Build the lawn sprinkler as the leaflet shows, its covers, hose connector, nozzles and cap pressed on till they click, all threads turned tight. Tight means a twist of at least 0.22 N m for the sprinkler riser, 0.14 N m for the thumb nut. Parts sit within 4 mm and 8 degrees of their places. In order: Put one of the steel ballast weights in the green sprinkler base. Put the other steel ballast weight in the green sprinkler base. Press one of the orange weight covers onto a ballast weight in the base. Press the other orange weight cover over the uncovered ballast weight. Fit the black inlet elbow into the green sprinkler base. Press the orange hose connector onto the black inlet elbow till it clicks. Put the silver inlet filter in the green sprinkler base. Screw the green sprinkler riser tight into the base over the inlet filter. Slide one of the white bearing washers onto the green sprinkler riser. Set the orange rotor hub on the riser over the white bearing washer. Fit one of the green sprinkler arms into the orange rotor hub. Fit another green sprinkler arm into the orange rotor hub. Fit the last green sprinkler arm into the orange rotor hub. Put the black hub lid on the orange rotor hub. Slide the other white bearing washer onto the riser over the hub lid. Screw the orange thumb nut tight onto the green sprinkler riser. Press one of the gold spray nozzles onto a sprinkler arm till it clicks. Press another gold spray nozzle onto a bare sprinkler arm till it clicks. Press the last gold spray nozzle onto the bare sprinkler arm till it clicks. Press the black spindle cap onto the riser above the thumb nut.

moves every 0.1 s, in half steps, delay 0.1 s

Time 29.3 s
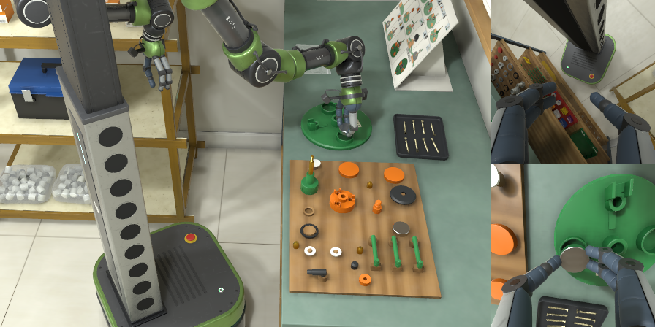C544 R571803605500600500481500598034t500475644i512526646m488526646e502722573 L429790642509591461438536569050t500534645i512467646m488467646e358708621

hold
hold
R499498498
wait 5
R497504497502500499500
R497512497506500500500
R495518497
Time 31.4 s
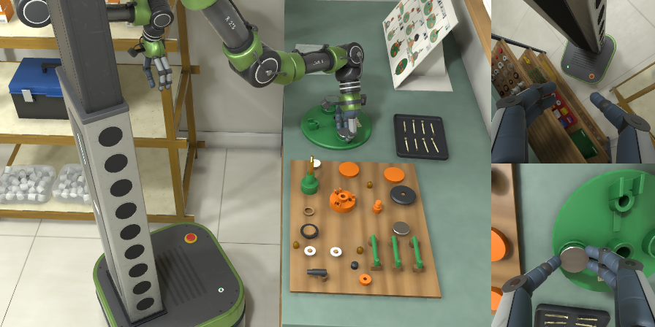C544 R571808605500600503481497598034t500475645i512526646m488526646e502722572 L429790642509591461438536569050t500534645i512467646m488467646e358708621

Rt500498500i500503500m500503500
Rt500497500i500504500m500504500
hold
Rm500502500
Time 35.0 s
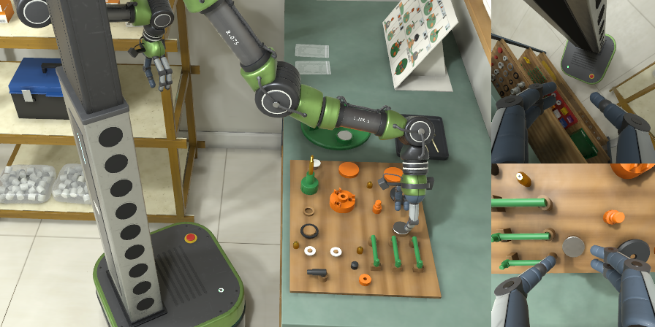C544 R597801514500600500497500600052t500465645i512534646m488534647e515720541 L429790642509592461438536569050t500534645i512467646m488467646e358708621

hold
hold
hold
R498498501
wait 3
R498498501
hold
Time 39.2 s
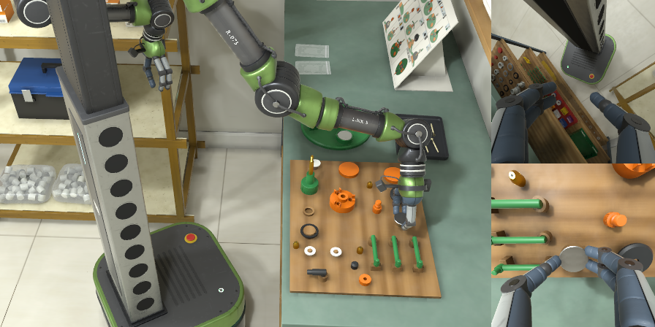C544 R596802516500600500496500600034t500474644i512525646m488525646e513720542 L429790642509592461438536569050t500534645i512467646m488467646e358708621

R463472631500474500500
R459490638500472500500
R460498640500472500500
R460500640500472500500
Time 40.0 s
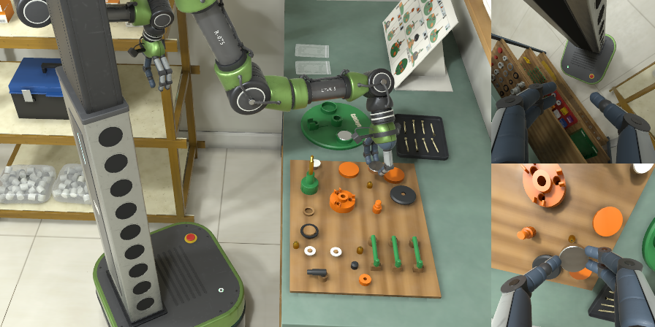C544 R585796559500600500466501594034t500474644i512525646m488525646e496728554 L429790642509592461438536569050t500534645i512467646m488467646e358708621

R460500640502472501500
R460498640502472501500
R460498640500472500500
R460498640500472500500
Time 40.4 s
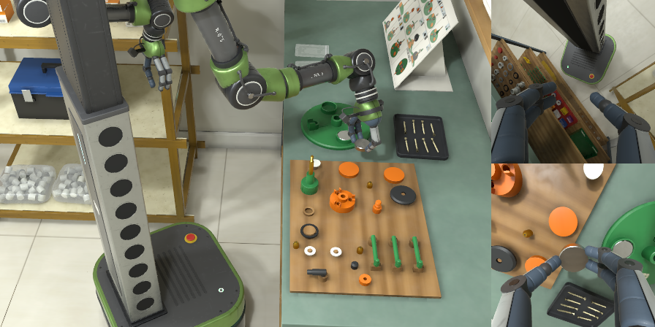C544 R578796583500600500451500587034t500474644i512525646m488525646e493728560 L429790642509592461438536569050t500534645i512467646m488467646e358708621

R458500640500472500500
R460498640502470501500
R460498640502470501500
R460498640502470501500
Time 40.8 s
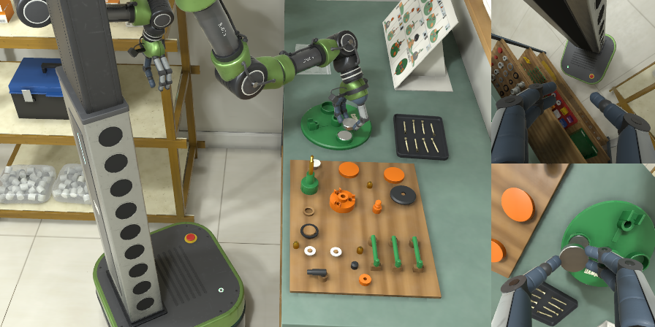C544 R572796606500600499438501578034t500474644i512525646m488525646e494726568 L429790642509592461438536569050t500534645i512467646m488467646e358708621

R461500639502472501500
R464506627502476501500
R468516611502480501500
R475528578500486500500
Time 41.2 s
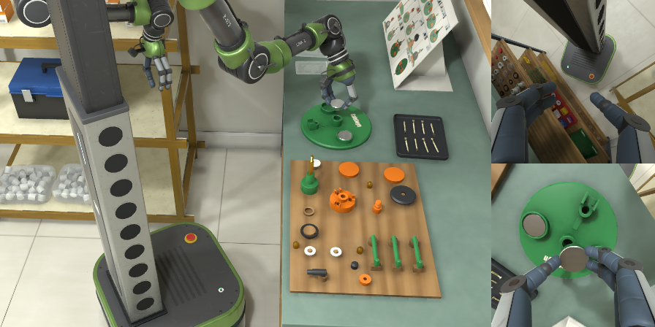C544 R566797629500600500426500567034t500474644i512525646m488525646e496722579 L429790642509591461438536569050t500534645i512467646m488467646e358708621

R485534550
R492526521
R496514507
R498504499502500501500
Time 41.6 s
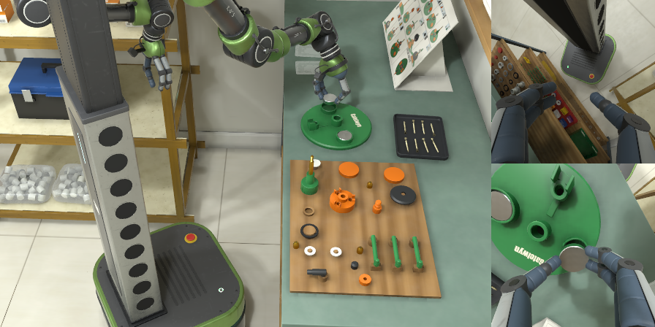C544 R563802640500600499422501563034t500474644i512525646m488525646e499718587 L429790643509591461438536569050t500534645i512467646m488467646e358708621

hold
hold
hold
hold
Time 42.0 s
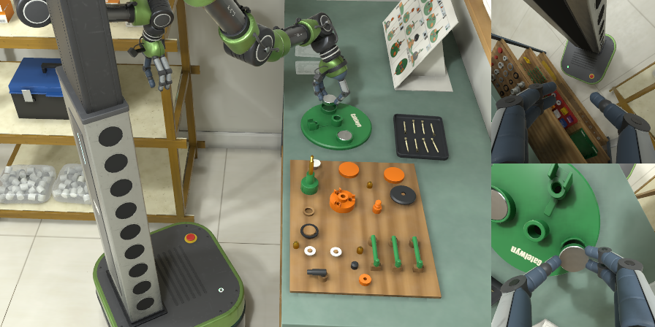C544 R563803640500600500422500563034t500474644i512525646m488525646e499717587 L429790642509591461438536569050t500534645i512467646m488467646e358708621

hold
R501498496
hold
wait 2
Rt500519494i500482494
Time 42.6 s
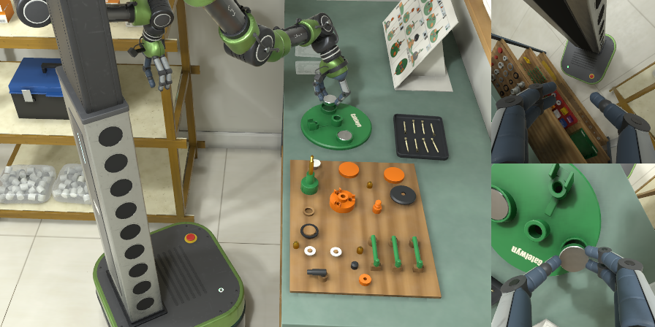C544 R563803640500600500422500563034t500474644i512525646m488525646e499717587 L429790642509591461438536569050t500534645i512467646m488467646e358708621

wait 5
R498504499503500503500
R498512501507500506500
R498518499
R498520499
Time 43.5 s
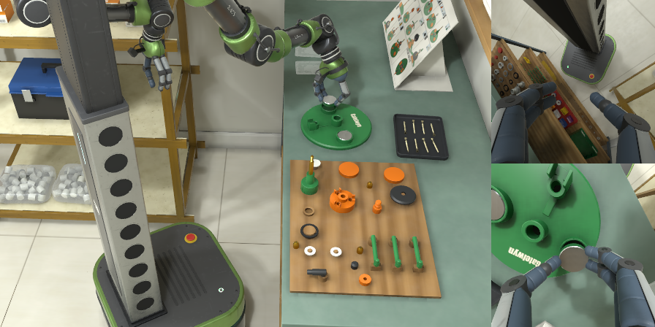C544 R563804640498600502422497563034t500474644i512525646m488525646e499717587 L429790643509591461438536569050t500534645i512467646m488467646e358708621

R499518498
R498512499
R499506498
hold
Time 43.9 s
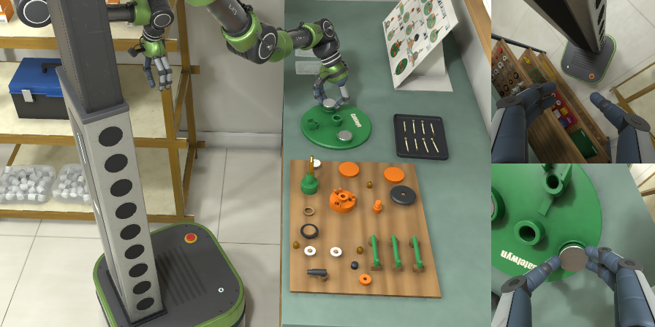C544 R563807640497600503422496563034t500474644i512525646m488525646e500716588 L429790643509591461438536569050t500534645i512467646m488467646e358708621

hold
hold
R499500498t500510498i500491498m500491498
Rt500500501i500499500m500499500
Rt500499500i500502500m500502500
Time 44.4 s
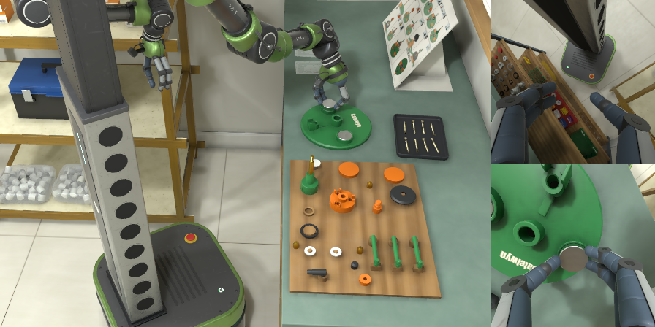C544 R563808640497600503422496563035t500473645i512525646m488525646e501716588 L429790642509591461438536569050t500534645i512467646m488467646e358708621

Rt500498499i500503500m500503500
Rt500498499i500504500m500504500
R498498499t500498500i500504500m500505500
Rt500498501
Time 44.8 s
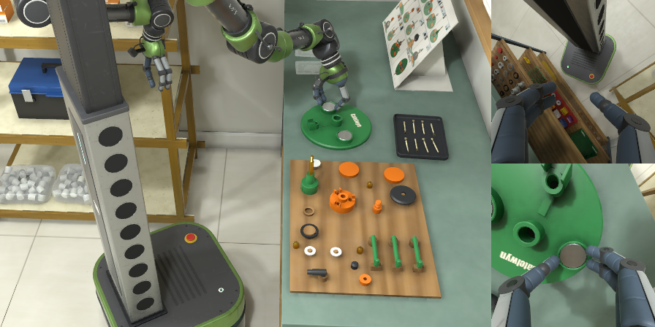C544 R563808640497600503422496563040t500470644i512528647m488528646e501716588 L429790642509591461438536569050t500534645i512467646m488467646e358708621

Rt500498501
Ri500501500
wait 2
R499488498t500491500i500508500m500508500
R499474496t500489500i500510500m500510500
R501456488500502500500t500491500i500509500
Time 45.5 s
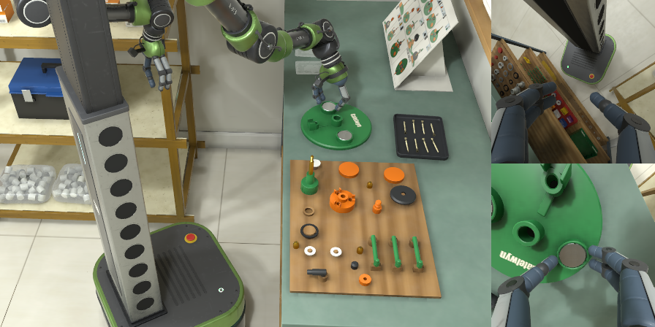C544 R563807640497600503422496563048t500467646i512532647m488532646e501716588 L429790643509591461438536569050t500534645i512467646m488467646e358708621

R501446471500508500500
R505456437500516500500
R508474403500526500500
R510492378500534500500
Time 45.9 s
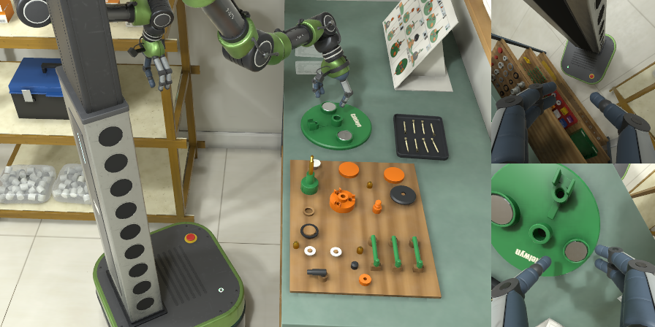C544 R563800637498600503424496565065t500458646i512540647m488540646e498720583 L429790643509591461438536569050t500534645i512467646m488467646e358708621

R511500368500538500500
R512504364498538499500
R512506364498538499500
R511506366498538499500
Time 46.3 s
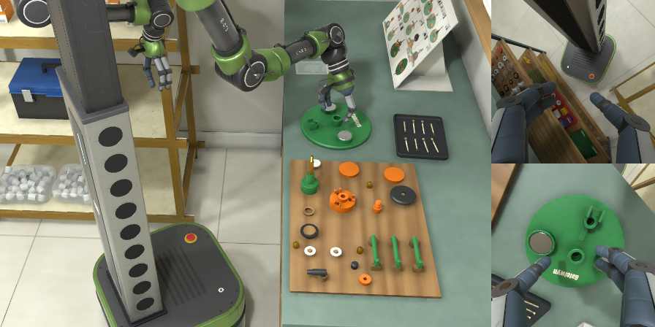C544 R565799616498600504439496579065t500458646i512541647m488540646e493726571 L429790642509591461438536569050t500534645i512467646m488467646e358708621

R511506366498538499500
R511504366498538499500
R513504369498538499500
R510504376498536499500
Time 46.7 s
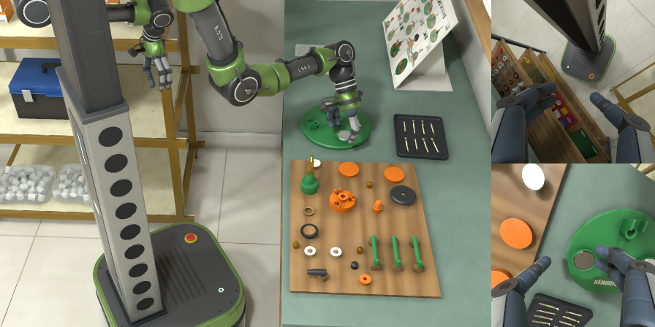C544 R567800594499600503457497590066t500458646i512541647m488540646e489729561 L429790642509591461438536569050t500534645i512467646m488467646e358708621

R510504387498532499500
R508504409498526499500
R506502433498520499500
R502500461
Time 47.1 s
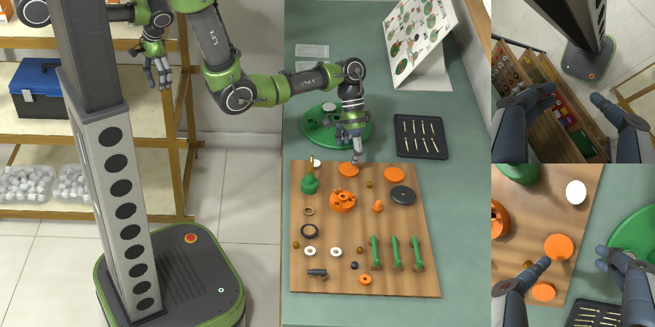C544 R569801575500600503475497597066t500458646i512541647m488540646e487730556 L429790642509591461438536569050t500534645i512467646m488467646e358708621

R501500482
hold
hold
hold
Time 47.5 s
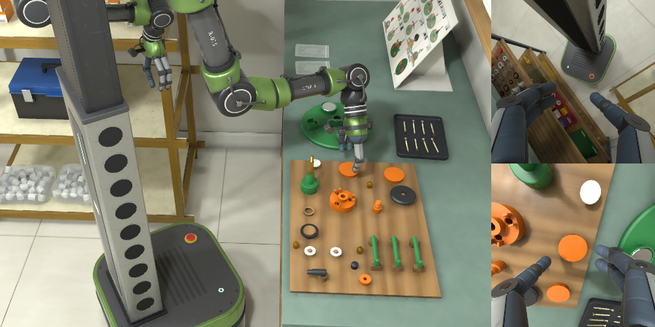C544 R570801570500600502480498598066t500458646i512541647m488540646e487730555 L429790642509591461438536569050t500534645i512467646m488467646e358708621

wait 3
R498518499
R498538499
R498550499
R500548500
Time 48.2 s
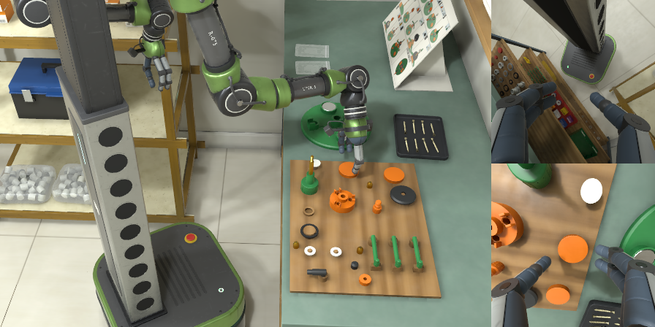C544 R570804570500600502480498598066t500458646i512541647m488540646e488730555 L429790642509591461438536569050t500534645i512467646m488467646e358708621

R498538499
R499528498
R499516498
hold
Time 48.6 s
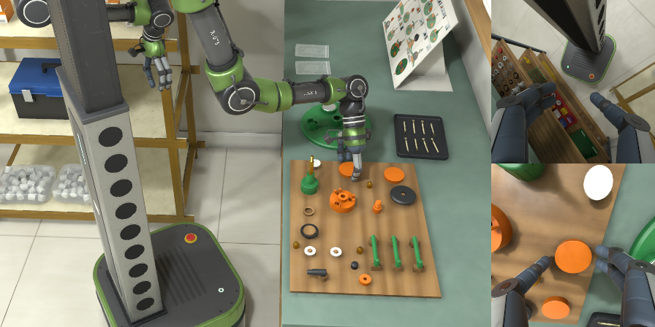C544 R570811570500600502480498598066t500458646i512541647m488540646e490730556 L429790642509591461438536569050t500534645i512467646m488467646e358708621

hold
R498502499499500502500t500504500i500496500m500496500
Rt500505500i500495500m500495500
Ri500495500m500495500
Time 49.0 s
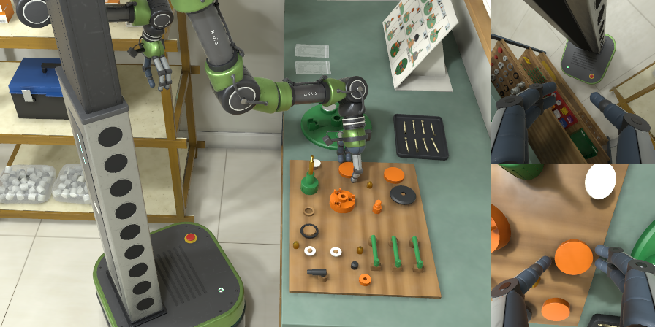C544 R570812570500600502480498598065t500458645i512540647m488540646e490729556 L429790642509591461438536569050t500534645i512467646m488467646e358708621

Rt500505500i500495500m500495500
R498502501t500505500i500495500m500495500
Rt500505500i500495500m500495500
Rt500505500i500495500m500495500
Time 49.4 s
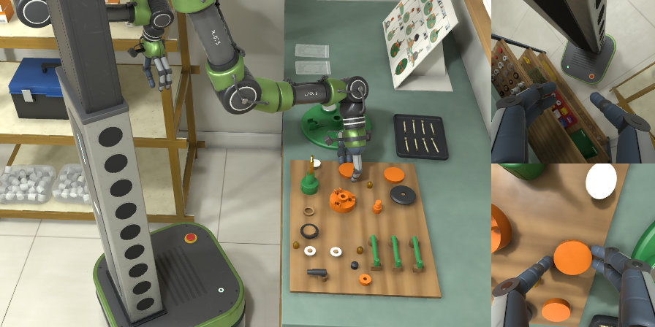C544 R570812570499600501480499598055t500461645i512534647m488534646e490729556 L429790642509592461438536569050t500534645i512467646m488467646e358708621

Rt500501500i500495500m500499500
Rt500503500i500498500m500499500
Rt500507499i500497499m500496499
Rt500509499i500496499m500495499
Rt500509499i500495499
Rt500509499i500494499m500495499
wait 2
R498490499
R498478501
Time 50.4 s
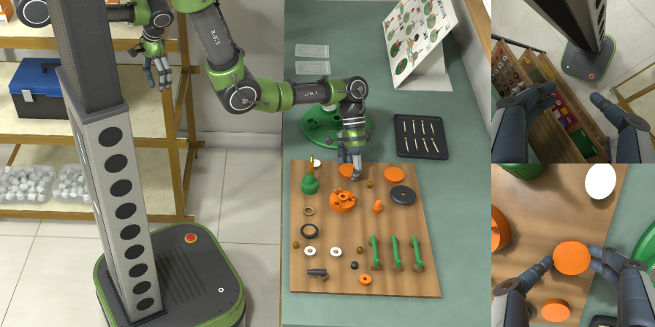C544 R570812570499600501480499598051t500463645i512531647m488531646e490729556 L429790642509591461438536569050t500534645i512467646m488467646e358708621

R500458508502496501500
R500448523502488501500
R500454554500468500500
R501470587500450500500
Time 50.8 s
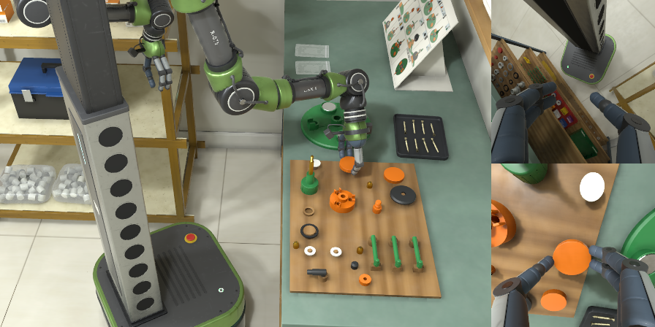C544 R570805572499600502477498597051t500463645i512531647m488531646e489730556 L429790642509592461438536569050t500534645i512467646m488467646e358708621

R503486613500436500500
R504494623500430500500
R503500619500432500500
R502500606502438499500
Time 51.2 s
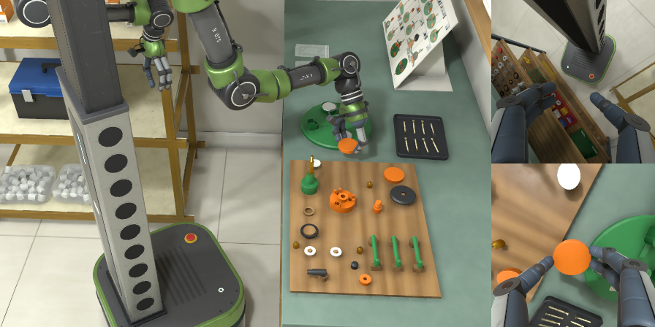C544 R571803590498600501444498583051t500463645i512531647m488531646e489729560 L429790642509592461438536569050t500534645i512467646m488467646e358708621

R500500585502450499500
R500500562502464499500
R501498535502478501500
R500500516
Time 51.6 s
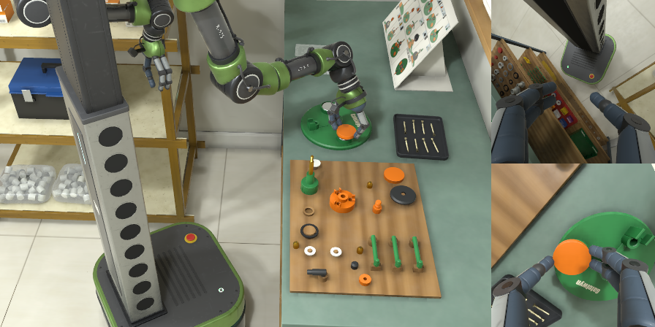C544 R571803604498600501424498565051t500463645i512531647m488531646e491728564 L429790642509591461438536569050t500534645i512467646m488467646e358708621

hold
hold
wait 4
R496506499499500498500
R496514501
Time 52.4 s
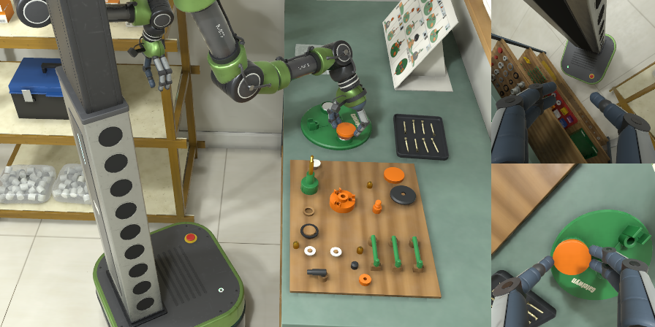C544 R571803605498600501422497562051t500463645i512531647m488531646e491728565 L429790642509591461438536569050t500534645i512467646m488467646e358708621

R496522501
R496524501
R498522501
R498516499
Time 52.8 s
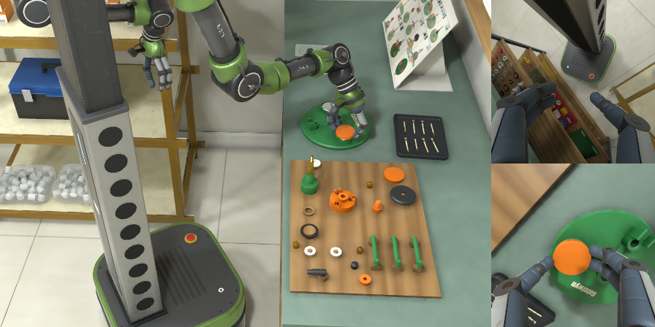C544 R571806605499600501422499562051t500463645i512531647m488531646e491728565 L429790642509591461438536569050t500534645i512467646m488467646e358708621

hold
hold
hold
R498500499
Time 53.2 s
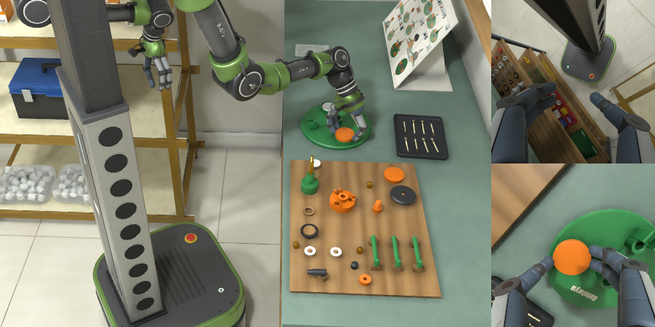C544 R571808606499600501422499562051t500463645i512531647m488531646e492727566 L429790642509591461438536569050t500534645i512467646m488467646e358708621

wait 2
R498506499t500518496i500486496m500487497
R499514498t500532490i500476492m500476493
R499522498t500541483i500468488m500468489
R499524498
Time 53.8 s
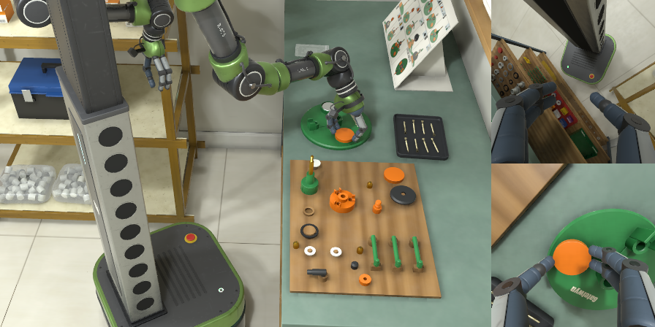C544 R571809606499600501422499562049t500464645i512531646m488530646e492727566 L429790642509591461438536569050t500534645i512467646m488467646e358708621

R497528497i500467488m500468489
R497532497
Ri500467489
hold
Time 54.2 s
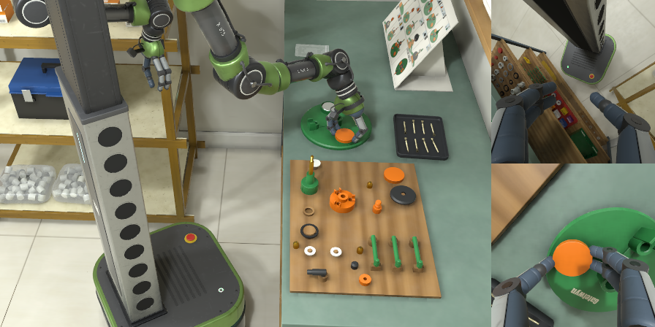C544 R571811606499600501422499562048t500465644i512531646m488530645e493727567 L428790642509591461438536569050t500534645i512467646m488467646e358708621

R495528497
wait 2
R497520497
R497512497t500531490i500475493m500476494
R499504498t500511498i500491499m500492499
R499498498t500499500i500501500m500501500
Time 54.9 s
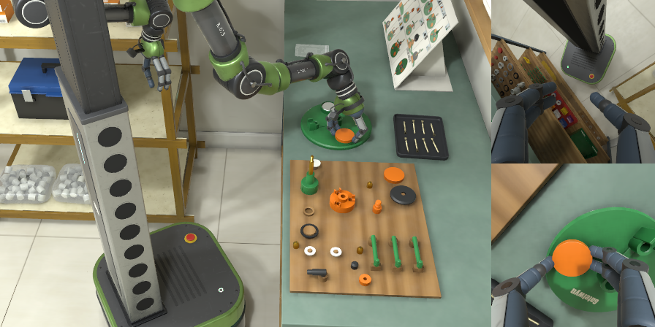C544 R571811606499600502422498562048t500465644i512531646m488530645e493727567 L428790642509591461438536569050t500534645i512467646m488467646e358708621

R499498498t500498500i500502500m500502500
R498498499t500497500i500503500m500502500
Rm500502500
hold
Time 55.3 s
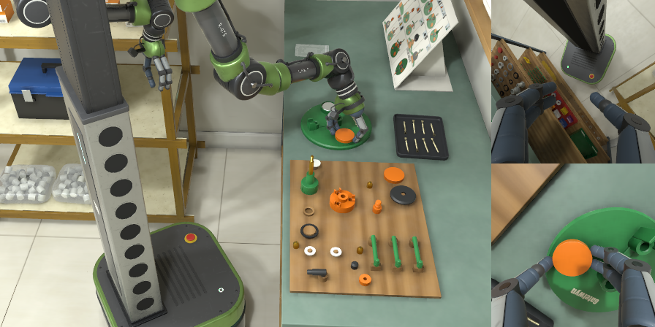C544 R571810606499600501422498562054t500462644i512534646m488533645e493727566 L429790642509591461438536569050t500534645i512467646m488467646e358708621

hold
R499486498
R501474498
R507456489i500501500m500501500
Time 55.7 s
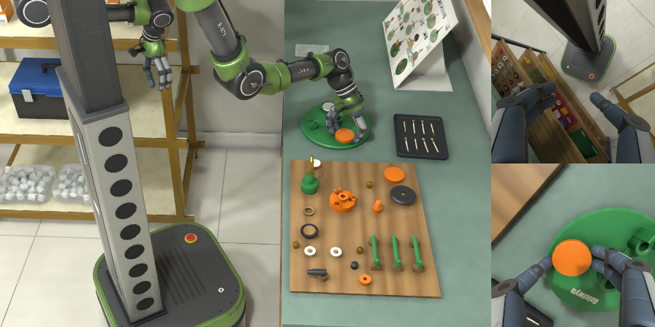C544 R571810606499600501422499562056t500461644i512534646m488534645e493727566 L429790642509591461438536569050t500534645i512467646m488467646e358708621

R514446477t500497501i500506500m500506501
R537454448m500507501
R559472419
R576488396t500499501
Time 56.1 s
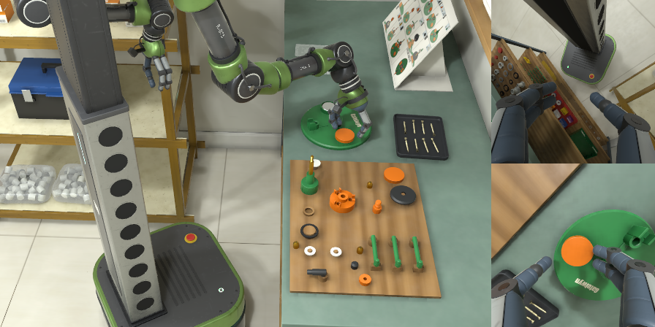C544 R573802603499600501422499562062t500459644i512538646m488538646e492728564 L429790642509591461438536569050t500534645i512467646m488467646e358708621

R582496387i500501501
R583498386
R582500387
R577500392
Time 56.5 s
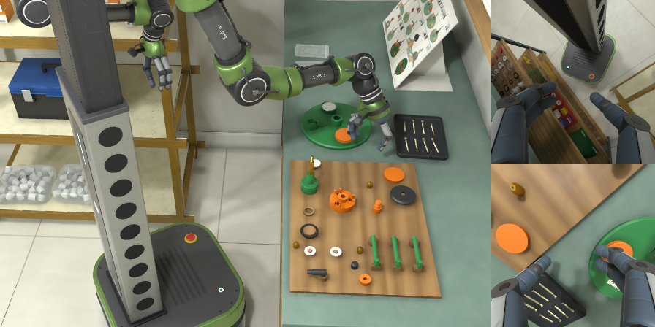C544 R586801586498600501422498562066t500458645i512541647m488540646e497727560 L429790642509591461438536569050t500534645i512467646m488467646e358708621

R570498403
R554498421
R540498443
R521500466500500500500
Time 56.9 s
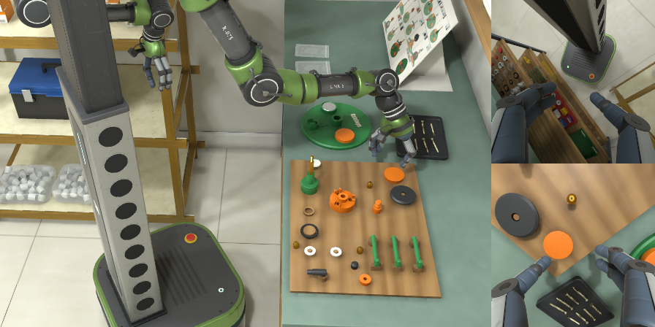C544 R598801569498600501422498562066t500458645i512541647m488540646e505724557 L429790642509591461438536569050t500534645i512467646m488467646e358708621

hold
hold
hold
hold
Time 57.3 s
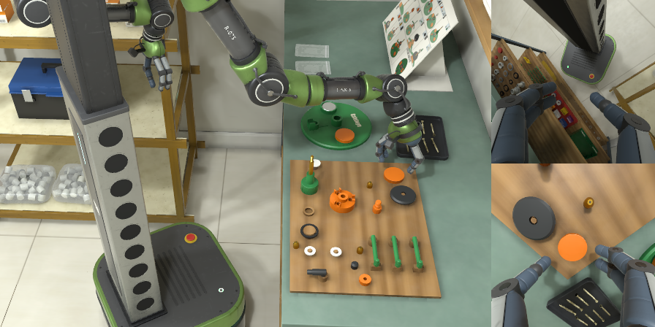C544 R601802565498600501422498562066t500458645i512541647m488540646e507723556 L429790642509592461438536569050t500534645i512467646m488467646e358708621

R498498499
hold
R498498499
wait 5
R496510499
R497522497
R497534497
